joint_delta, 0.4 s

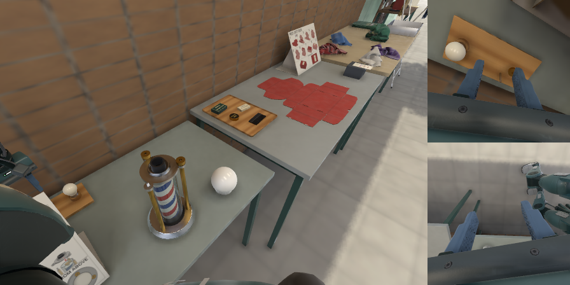R joints -2 140 5 125 -45 66 123, 330 -311 431, 0 0 -100, -100 9 0, 64. L joints 44 103 -84 82 -71 54 55, 222 663 168, 0 -1 -100, -99 13 0, 44. Torso joints 456. Base. Head 22 41. Camera 107 32 671, 70 28 -66, 38 -93 0

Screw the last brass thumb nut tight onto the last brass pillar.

L442424434321654440810500
